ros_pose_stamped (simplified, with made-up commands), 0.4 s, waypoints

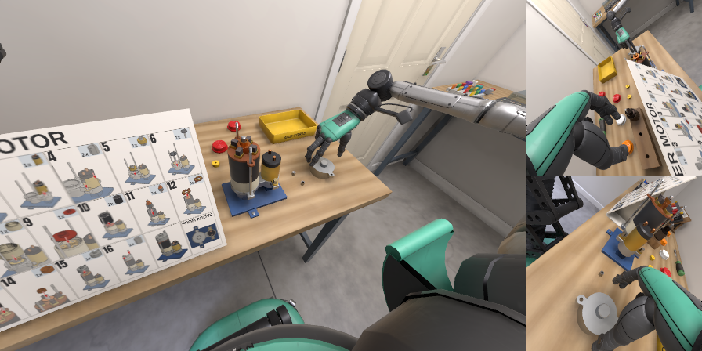R 429 -389 64, 0 1 -100, 0 100 1, 96, tips 15 -9 124, 24 102 126, 6 102 125, -10 40 66, -21 39 60. L 495 213 337, 1 0 -100, -18 98 0, 41, tips 15 -19 124, 24 -75 126, 6 -75 126, -10 -40 66, -21 -39 59. Base. Camera 137 -33 422, 60 -30 -75, -39 -92 5
right_pose: {position: {x: 0.4286, y: -0.3891, z: 0.0638}, orientation: {x: 0.002, y: 1.000, z: 0.007, w: 0.000}}
right_gripper: {position: 0.0960}
right_thumb: {thumb_x: 0.0154, thumb_y: -0.0092, thumb_z: 0.1239}
right_index: {index_x: 0.0241, index_y: 0.1022, index_z: 0.1255}
right_middle: {middle_x: 0.0061, middle_y: 0.1022, middle_z: 0.1254}
right_ring: {ring_x: -0.0097, ring_y: 0.0400, ring_z: 0.0661}
right_little: {little_x: -0.0214, little_y: 0.0388, little_z: 0.0596}
left_pose: {position: {x: 0.4950, y: 0.2125, z: 0.3374}, orientation: {x: -0.092, y: 0.996, z: 0.001, w: 0.005}}
left_gripper: {position: 0.0411}
left_thumb: {thumb_x: 0.0150, thumb_y: -0.0189, thumb_z: 0.1242}
left_index: {index_x: 0.0237, index_y: -0.0750, index_z: 0.1256}
left_middle: {middle_x: 0.0062, middle_y: -0.0750, middle_z: 0.1256}
left_ring: {ring_x: -0.0098, ring_y: -0.0404, ring_z: 0.0662}
left_little: {little_x: -0.0210, little_y: -0.0392, little_z: 0.0592}
base: {forward: 0.0000, left: 0.0000, turn_left: 0.000}

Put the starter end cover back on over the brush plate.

right_pose: {position: {x: 0.4276, y: -0.3895, z: 0.0235}, orientation: {x: 0.002, y: 1.000, z: 0.007, w: 0.000}}
right_gripper: {position: 0.0959}
right_thumb: {thumb_x: 0.0154, thumb_y: -0.0092, thumb_z: 0.1244}
right_index: {index_x: 0.0240, index_y: 0.1022, index_z: 0.1255}
right_middle: {middle_x: 0.0060, middle_y: 0.1019, middle_z: 0.1253}
right_little: {little_x: -0.0211, little_y: 0.0387, little_z: 0.0597}
left_pose: {position: {x: 0.4948, y: 0.2125, z: 0.3374}, orientation: {x: -0.092, y: 0.996, z: 0.001, w: 0.005}}
left_gripper: {position: 0.0410}
left_thumb: {thumb_x: 0.0150, thumb_y: -0.0187, thumb_z: 0.1242}
left_index: {index_x: 0.0236, index_y: -0.0753, index_z: 0.1256}
left_middle: {middle_x: 0.0062, middle_y: -0.0753, middle_z: 0.1255}
left_ring: {ring_x: -0.0099, ring_y: -0.0406, ring_z: 0.0663}
left_little: {little_x: -0.0215, little_y: -0.0395, little_z: 0.0589}
base: {forward: -0.0001, left: -0.0001, turn_left: 0.000}
